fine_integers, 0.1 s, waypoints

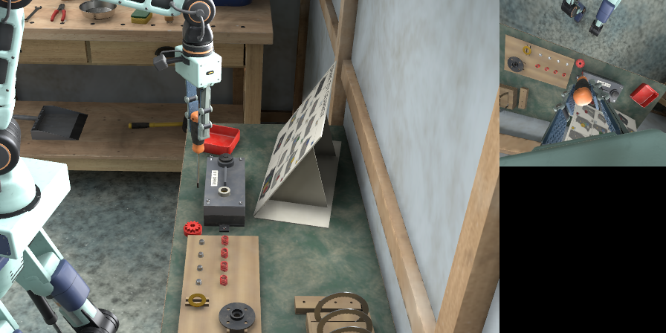R 429 180 293, -1 0 -100, -74 67 1, 32. Base. Camera 799 -1054 1051, -16 81 -56, 98 22 3
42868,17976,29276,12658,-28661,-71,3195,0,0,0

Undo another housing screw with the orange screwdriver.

42855,18035,29281,12692,-28635,-53,0,-17,-41,0
